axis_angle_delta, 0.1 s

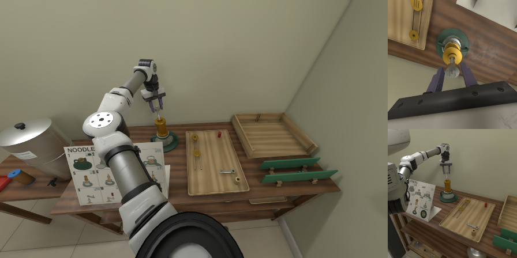R 880 160 283, 0 0 -100, -54 84 0, 40. Base. Camera 252 -6 703, 73 -5 -69, -7 -100 0

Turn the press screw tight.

position: 0.0 0.0 0.0; rotation: 0.00 0.00 1.00 27.5
base: 0.0 0.0 0.0
